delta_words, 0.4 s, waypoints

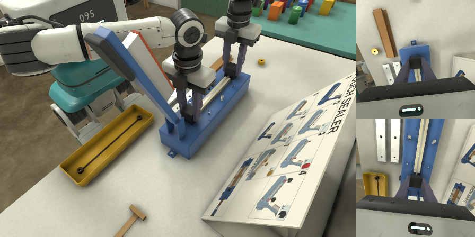R 3 485 447, 1 100 0, 79 0 -61, 37. L 156 485 643, 1 100 0, 79 -1 -61, 37. Camera 1385, -5 75 66, 100 6 0

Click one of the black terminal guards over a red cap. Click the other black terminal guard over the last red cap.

R up 2 tipaway 0 open 21 L left 1 up 2 tipaway 0 open 21
